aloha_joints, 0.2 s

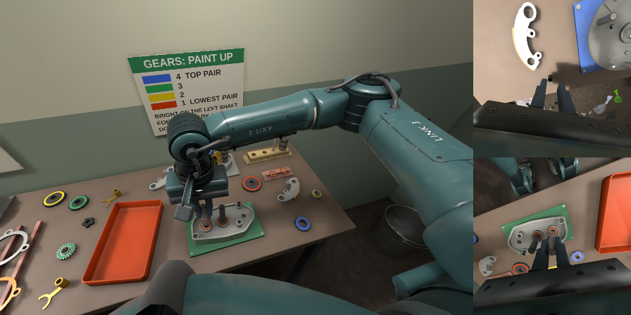R joints 88 20 -94 111 -93 86 -83, 360 -17 101, 0 0 -100, 9 100 0, 14. L joints 88 90 -106 59 -81 75 -60, 301 715 50, 0 1 -100, -46 -89 -1, 22. Torso joints 352. Base. Camera 109 -23 496, 70 -20 -69, -27 -96 0
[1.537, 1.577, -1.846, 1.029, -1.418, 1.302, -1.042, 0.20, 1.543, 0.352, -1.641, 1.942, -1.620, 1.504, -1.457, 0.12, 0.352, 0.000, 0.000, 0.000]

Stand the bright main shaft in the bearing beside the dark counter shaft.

[1.537, 1.575, -1.847, 1.028, -1.417, 1.300, -1.042, 0.20, 1.539, 0.347, -1.644, 1.937, -1.625, 1.501, -1.457, 0.00, 0.352, 0.000, 0.000, 0.000]
